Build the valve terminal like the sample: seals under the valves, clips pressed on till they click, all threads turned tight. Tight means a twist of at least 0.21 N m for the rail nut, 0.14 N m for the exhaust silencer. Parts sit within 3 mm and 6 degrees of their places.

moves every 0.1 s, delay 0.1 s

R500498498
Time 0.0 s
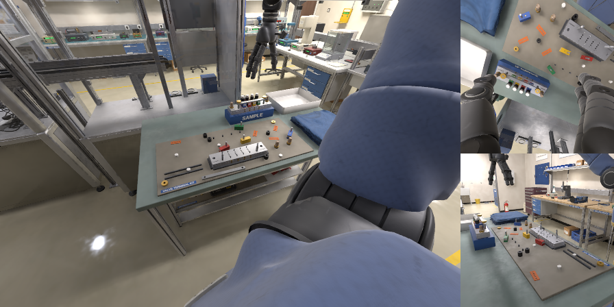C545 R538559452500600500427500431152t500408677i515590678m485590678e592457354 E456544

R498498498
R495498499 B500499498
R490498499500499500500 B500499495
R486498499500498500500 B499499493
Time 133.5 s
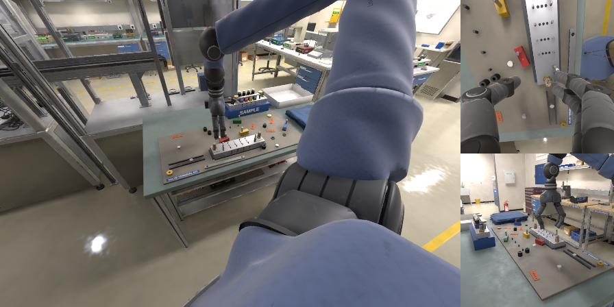C545 R484613404500600500527500404063t500456676i515542678m485542678e581481381 E452544

R505503509501454500500
R505504509501453500500
R505504509500453500500
R505505509500453500500
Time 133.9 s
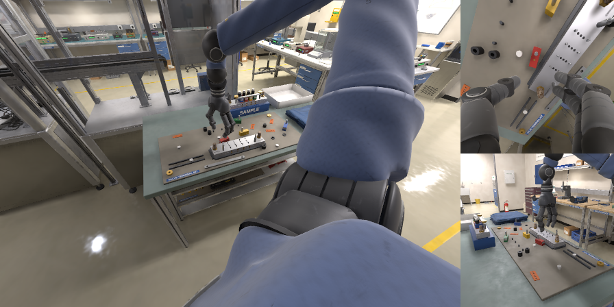C545 R486615408500600499582500443063t500456676i515542678m485542678e580479380 E452544

R505506509501453500500
R505506508501453500500
R505506508500453500500
R505505509500454501500
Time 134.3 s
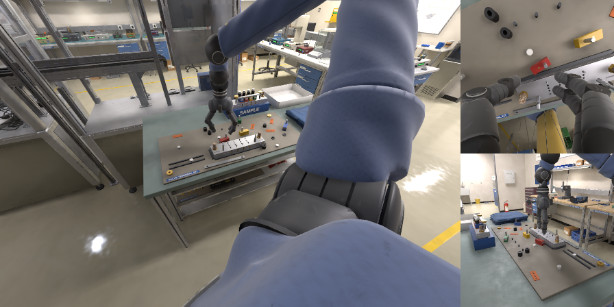C545 R488618412500600500600500508063t500456676i515542678m485542678e577476379 E452544

R504505508500459501500
R503503505500471500500
R502501502501483500500
R501499500501492500500
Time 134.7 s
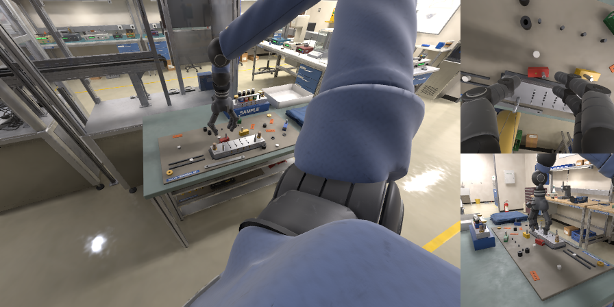C545 R490621416500600499583500556063t500456676i515542678m485542678e574474379 E452544

hold
hold
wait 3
R500503498
R500510498
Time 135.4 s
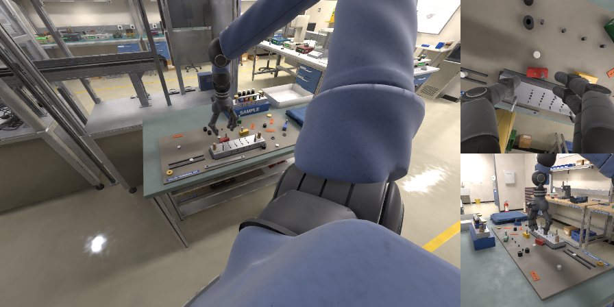C545 R490621416500600500580500560063t500456676i515542678m485542678e573473378 E452544

R500518499
R500523499500501500500
R500523498
R500518498
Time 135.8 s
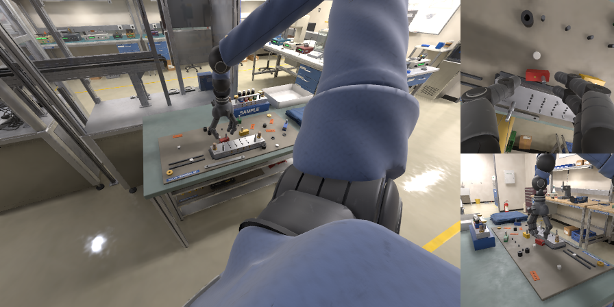C545 R490628416501600500580500560063t500456676i515542678m485542678e571477382 E452544

R500512498
R500508498
R500503499
hold
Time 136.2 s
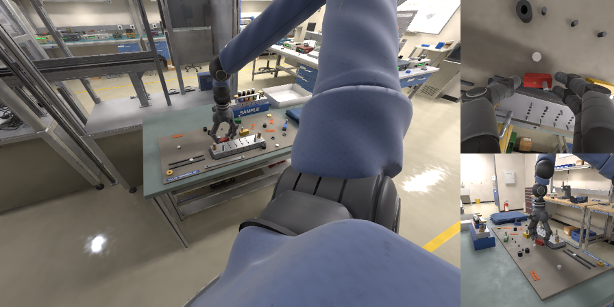C545 R490635416501600500581500559063t500456676i515542678m485542678e570480385 E452544

hold
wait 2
Rt500504500i500496500m500496500
Rt500505500i500495500m500495500
Rt500505500m500495500
